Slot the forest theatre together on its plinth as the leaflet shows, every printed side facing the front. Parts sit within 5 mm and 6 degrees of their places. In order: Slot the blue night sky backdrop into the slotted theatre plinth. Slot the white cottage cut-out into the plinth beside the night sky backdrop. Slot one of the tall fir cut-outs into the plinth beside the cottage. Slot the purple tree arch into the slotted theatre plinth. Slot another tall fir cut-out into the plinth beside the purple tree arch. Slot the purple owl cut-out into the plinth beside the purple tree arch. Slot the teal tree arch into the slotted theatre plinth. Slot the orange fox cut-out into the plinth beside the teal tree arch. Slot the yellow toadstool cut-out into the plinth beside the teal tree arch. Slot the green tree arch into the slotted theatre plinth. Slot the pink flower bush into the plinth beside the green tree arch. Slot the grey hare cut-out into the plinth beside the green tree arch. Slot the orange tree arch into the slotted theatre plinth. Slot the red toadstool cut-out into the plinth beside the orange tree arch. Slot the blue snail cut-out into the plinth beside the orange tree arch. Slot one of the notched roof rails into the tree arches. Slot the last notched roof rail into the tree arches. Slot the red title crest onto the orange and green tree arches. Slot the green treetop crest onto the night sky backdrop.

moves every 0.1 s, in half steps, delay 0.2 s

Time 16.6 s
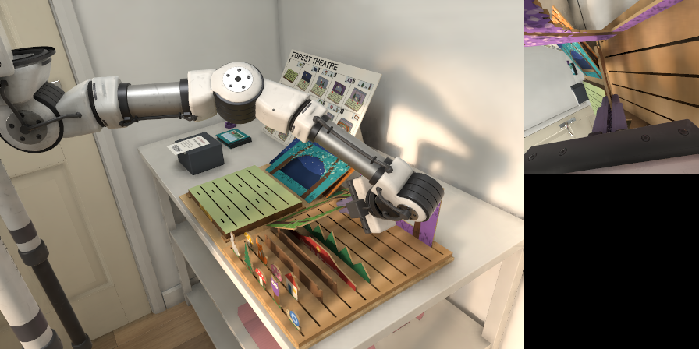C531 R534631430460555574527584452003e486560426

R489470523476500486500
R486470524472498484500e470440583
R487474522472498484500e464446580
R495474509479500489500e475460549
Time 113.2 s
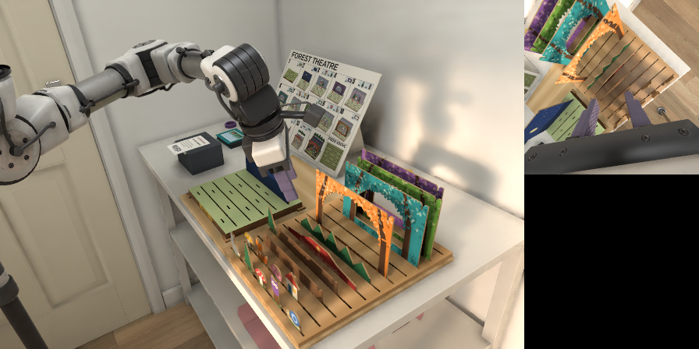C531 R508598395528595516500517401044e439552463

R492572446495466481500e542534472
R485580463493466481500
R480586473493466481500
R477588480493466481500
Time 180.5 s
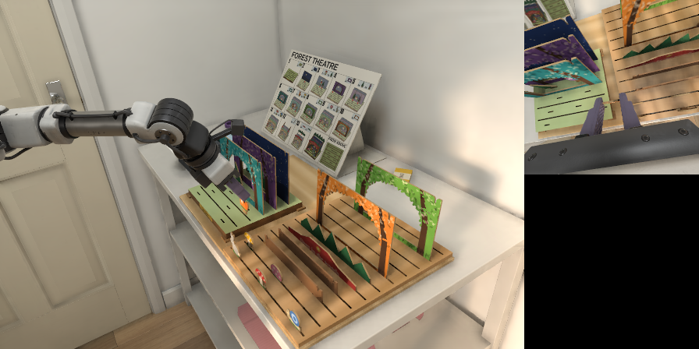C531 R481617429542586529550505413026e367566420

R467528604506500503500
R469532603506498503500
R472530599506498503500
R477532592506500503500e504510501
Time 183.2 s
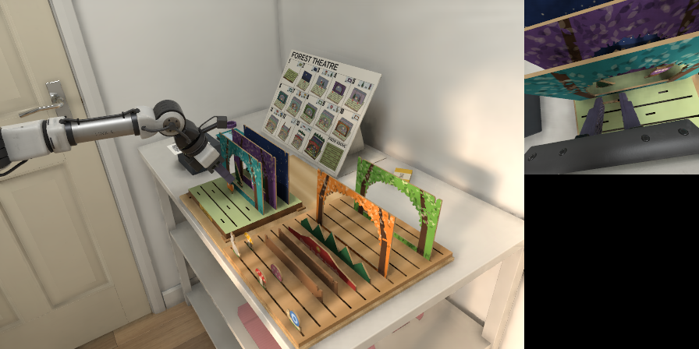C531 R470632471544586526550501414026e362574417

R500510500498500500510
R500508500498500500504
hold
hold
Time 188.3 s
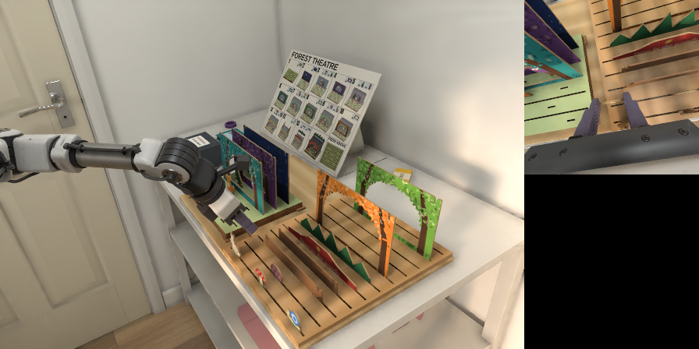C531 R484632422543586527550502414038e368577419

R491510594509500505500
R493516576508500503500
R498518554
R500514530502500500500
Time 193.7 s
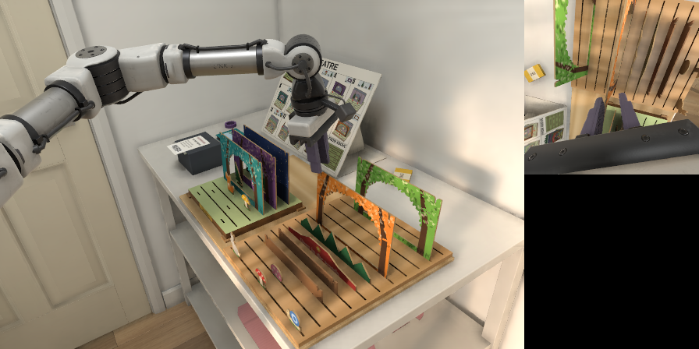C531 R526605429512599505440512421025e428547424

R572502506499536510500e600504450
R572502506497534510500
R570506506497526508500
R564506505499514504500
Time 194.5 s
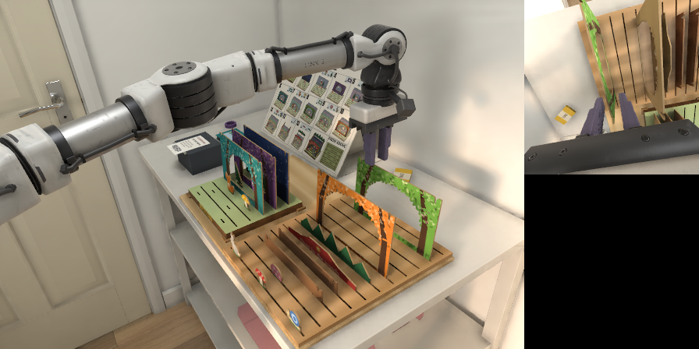C531 R554605430500600499414500450025e468551401

hold
hold
R513502480
R524506457
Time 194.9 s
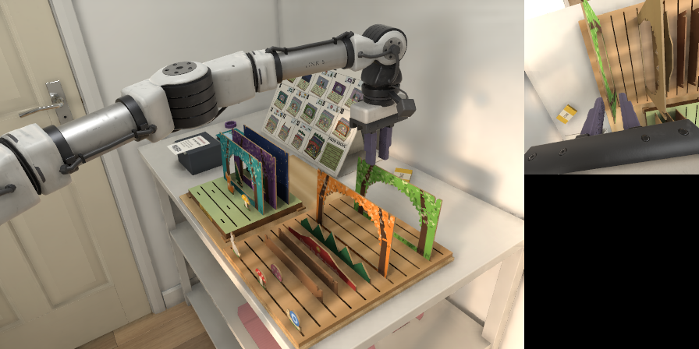C531 R554605431501600500414501450025e468551401

R529514450
R524522461
R513528478
R505532491
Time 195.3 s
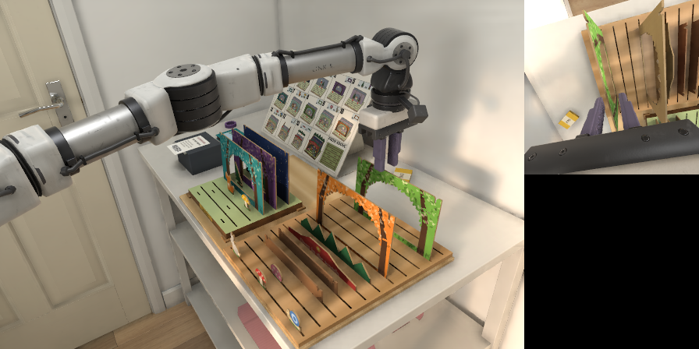C531 R558607424501600500414501450025e470552399

R500534498
R500530498
R500518500
hold
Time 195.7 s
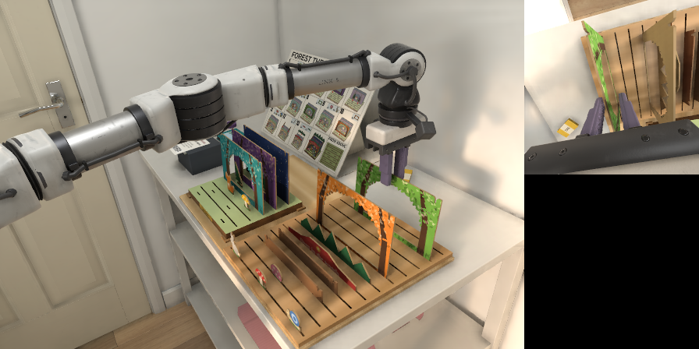C531 R559613421501600500414501450025e471555398

hold
R500500500500500502475
hold
R500500500500500500500
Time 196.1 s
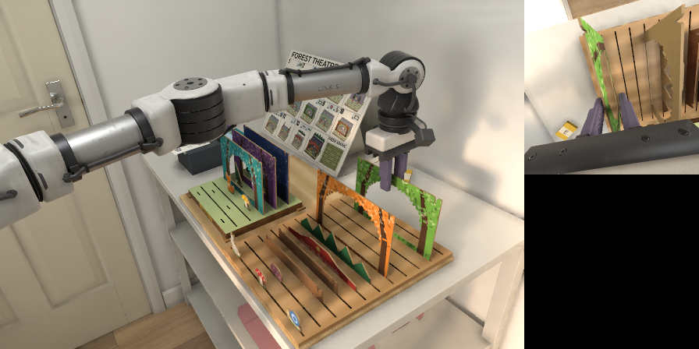C531 R559615421501600500414501450025e471556398

hold
hold
hold
R500498498
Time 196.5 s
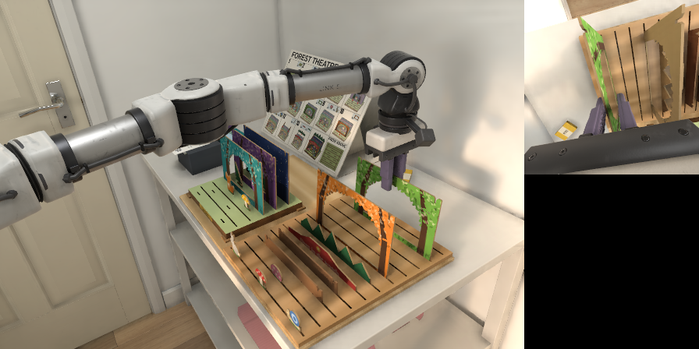C531 R559615421500600500414500450013e471556398

R500484498
R498468502e500476500
R487452508
R471442516
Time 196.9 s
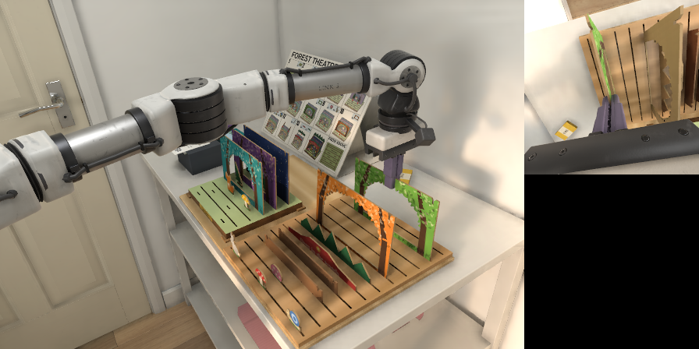C531 R559614421500600500414500450002e471556398

R454430526
R441422532
R436414535498500500500
R432416535e438452538
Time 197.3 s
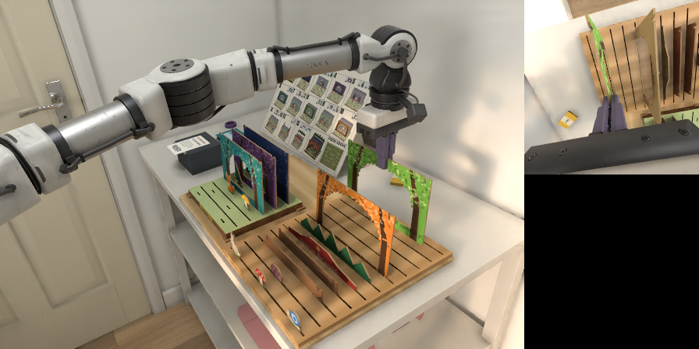C531 R554603424500600500414501450002e465549403

R429420532e434452535
R423424529e426458534
R415432526498500500500e420464535
R408440523e412470534
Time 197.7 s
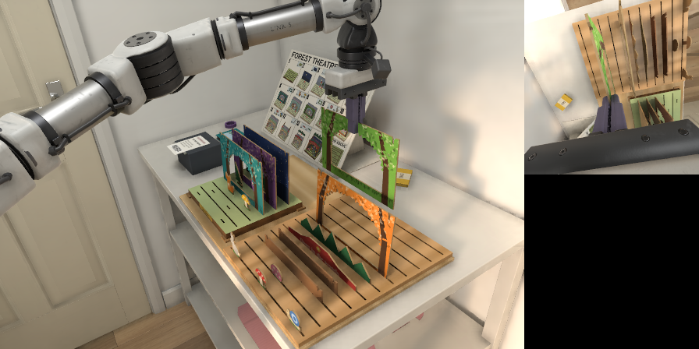C531 R540586431501600500414501450002e451539412

R400452518e405472531
R395462511e397476528
R390474507498500502500e392482523
R388484504e390490519
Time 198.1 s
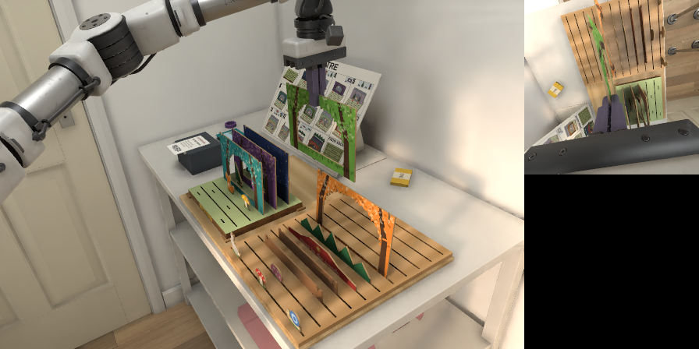C531 R521573437502600499414501449002e433532419

R388500508496500499500e389500515
R391514515
R399530526
R408544535
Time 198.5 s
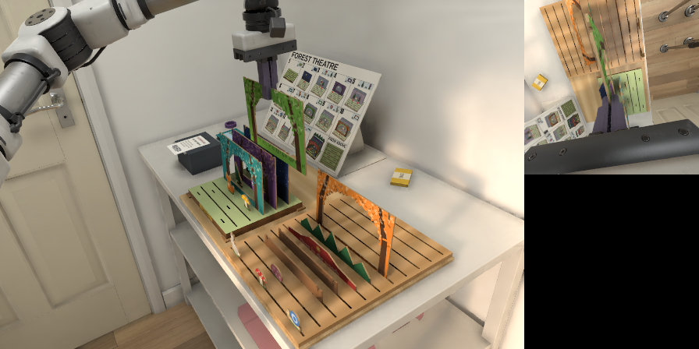C531 R498569438502600498414501450002e409530423

R423560546e431534502
R438572554e447538503
R451582558498500500500e459542502
R460588555e471546504
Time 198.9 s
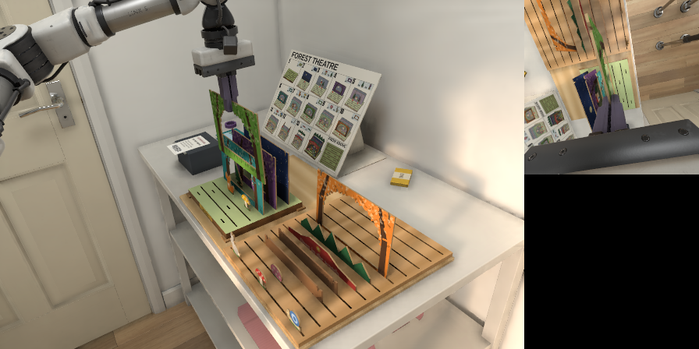C531 R479578445502600497414500450002e391536425

R471592550e483550506
R482590542e489550505
R492576527e497536504
R500554514
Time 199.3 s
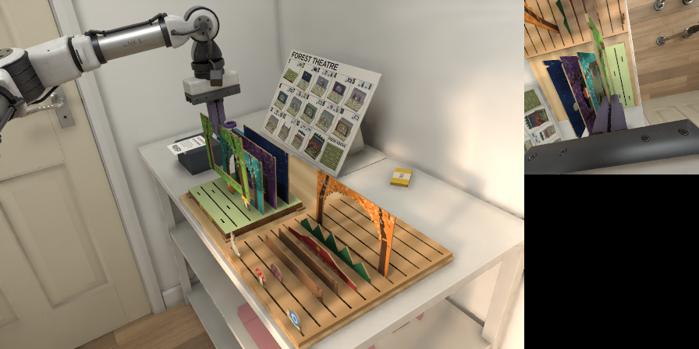C531 R471596457502600496414500450002e385545426

R503528505
hold
hold
R500498500
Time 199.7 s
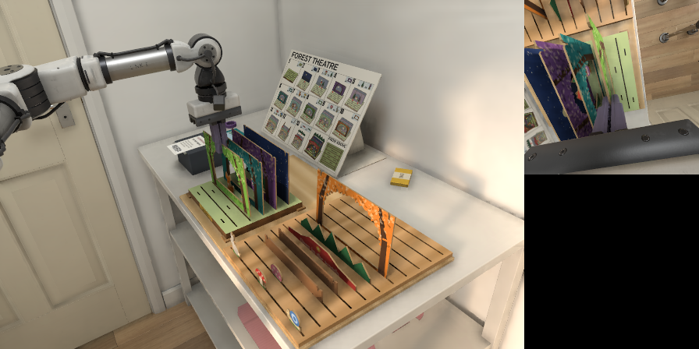C531 R470608461502600496414500450002e385551426

hold
R500504500
R500508502
R500512500
R500510502
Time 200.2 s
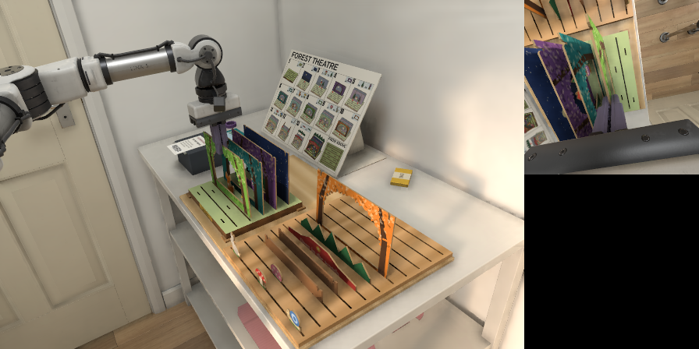C531 R470609461502600496414500450002e385552426

R497506506
R494502511
R495504507502500500500
R500504500504500503500
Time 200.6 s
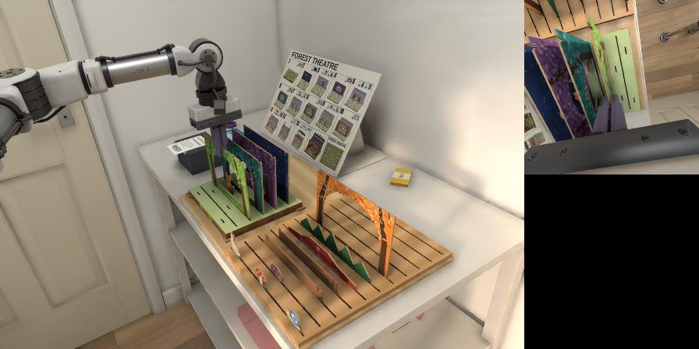C531 R470610462502600496413500450002e385553426

R503506494504500503500
R503506494504500503500
R503506496
hold
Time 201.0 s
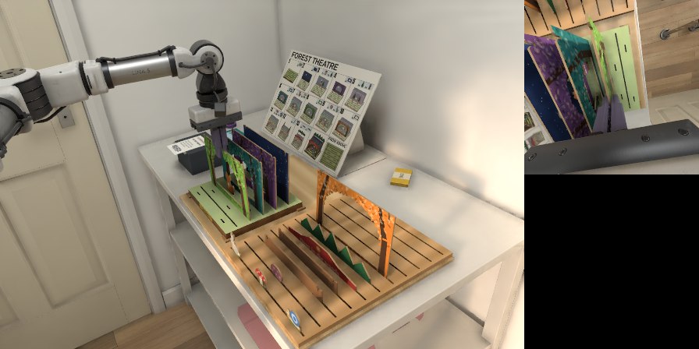C531 R470611462501600498414500450002e385553426

hold
hold
R504504501499500504500
R508508501497500508511
R508508501
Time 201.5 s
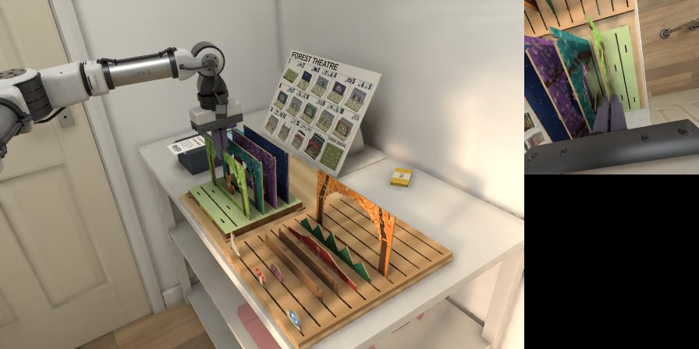C531 R470612461500600499413500450002e385553426

hold
hold
hold
hold
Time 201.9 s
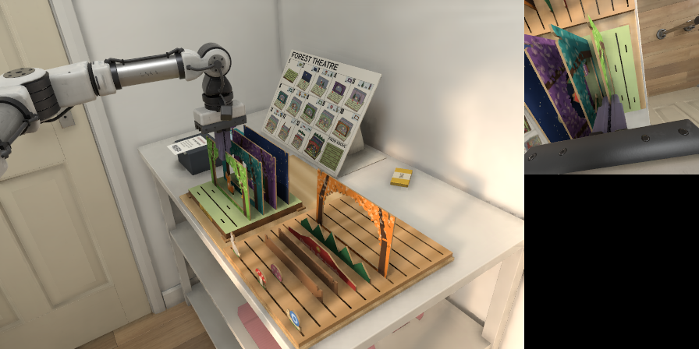C531 R471613462497600498414496450008e389553427

R500496500
R500474500
R502452500e504472499
R507450495e508470499
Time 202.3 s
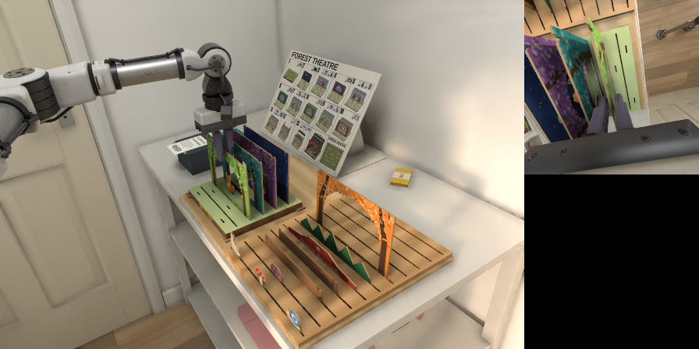C531 R471613461497600498414496450013e389553427

R510460487500498500500e506476499
R518476470500492498500e500484498
R529490456503484494534
R534500444505474493500
